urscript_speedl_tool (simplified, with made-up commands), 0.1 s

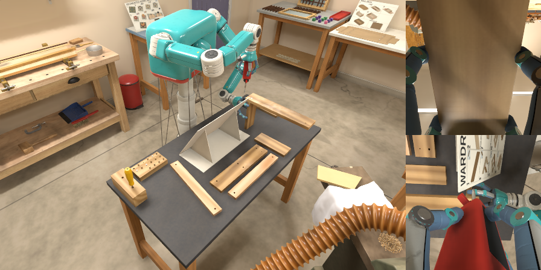R 239 625 1248, 1 100 1, -6 -1 100, 35, tips 0 -23 122, 24 0 122, 0 26 122, -25 0 122. L 301 895 1304, 72 -1 -69, 50 71 51, 108, tips 0 60 124, 61 0 124, 0 -61 124, -60 0 124. Base. Camera 1033, 0 65 76, 100 -1 0

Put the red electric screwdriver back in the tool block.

right: speedl(in_tool([0.239, -0.150, -0.077, -0.02, 0.00, 0.26]), a=5)
right: rq_move(214)
right: set_thumb([0.000, 0.000, 0.000])
right: set_index([0.000, 0.000, 0.000])
right: set_middle([0.000, 0.000, 0.000])
right: set_ring([0.000, 0.000, 0.000])
left: speedl(in_tool([0.000, 0.000, 0.000, 0.00, 0.00, 0.00]), a=5)
left: rq_move(67)
left: set_thumb([0.000, 0.000, 0.000])
left: set_index([0.000, 0.000, 0.000])
left: set_middle([0.000, 0.000, 0.000])
left: set_ring([0.000, 0.000, 0.000])
set_base([0.000, 0.000, 0.00])
